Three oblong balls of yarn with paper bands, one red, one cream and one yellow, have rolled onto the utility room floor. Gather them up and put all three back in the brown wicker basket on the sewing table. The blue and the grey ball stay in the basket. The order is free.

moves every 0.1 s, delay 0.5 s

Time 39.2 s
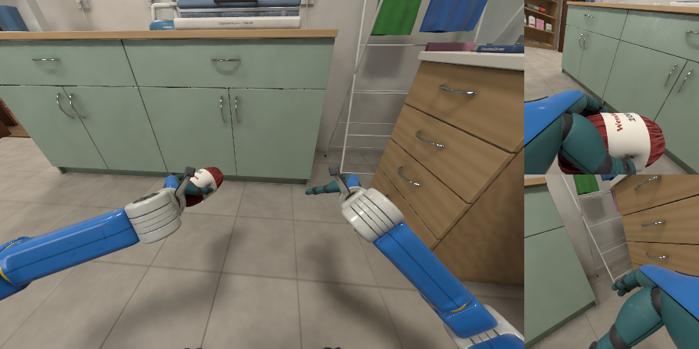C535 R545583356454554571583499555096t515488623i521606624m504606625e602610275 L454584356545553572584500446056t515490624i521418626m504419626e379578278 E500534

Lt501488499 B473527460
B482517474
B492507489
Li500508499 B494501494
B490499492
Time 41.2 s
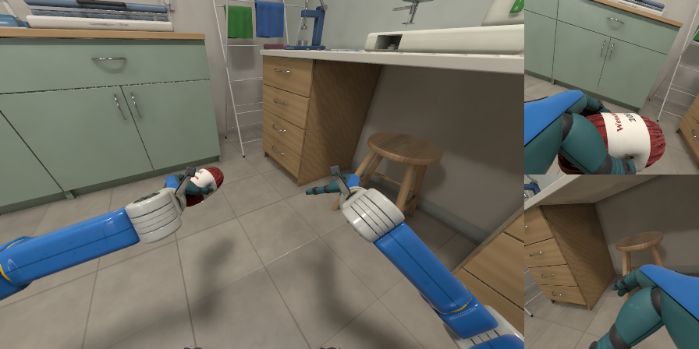C535 R545583357454553571583499555096t515488623i521606624m504606625e602610275 L455584357545553572584500446055t515490624i522419625m504420626e380578278 E500534

B435501449
B439501452
B444501456
B450500461
B457500467
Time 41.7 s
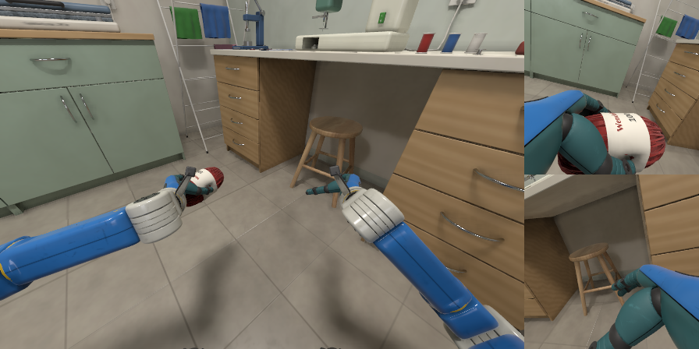C534 R545583357454553571583499555096t515488623i521606624m504606625e602610275 L455584357545553572585501447055t515490624i522419625m504420626e380578278 E500534

B465500473
B474500480
B483499486
B492499493
B497494496
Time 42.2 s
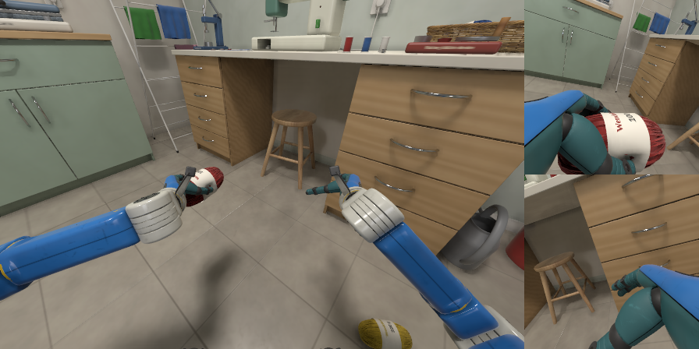C534 R545583357454553571583499555096t515488623i521606624m504606625e602610275 L455584357545553572585501447055t515490624i522419625m504420626e380578278 E500534

B498482494
B496465490
B494452486
B493446484
B494449484
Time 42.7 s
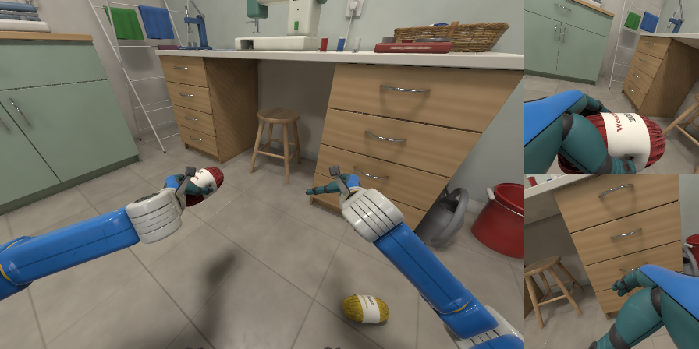C535 R546583357454554571583499555096t515488623i521606624m504606625e603610275 L455584356545553572584500447055t515490624i522419625m504420626e381578278 E500534

B495459487
B497472491
hold
hold
hold
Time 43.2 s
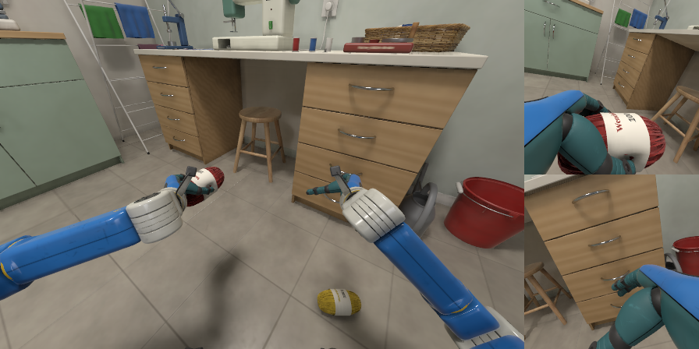C535 R546584357454553571584499555096t515488623i521606624m504606625e602610275 L455584356545553572584501446055t515490624i522419625m504420626e380578278 E500534

hold
hold
hold
hold
hold
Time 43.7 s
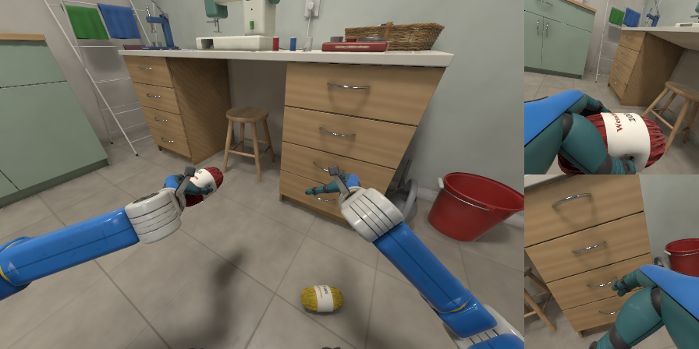C535 R545583357454554571583499555096t515488623i521606624m504606625e602610275 L454584356545553572585500447055t515490624i522419625m504420626e380578278 E500534

R504509496500496500500
R509521493500492499500
R516536488499488499500
R519544486499486498500e532501436
R522549484499484499500
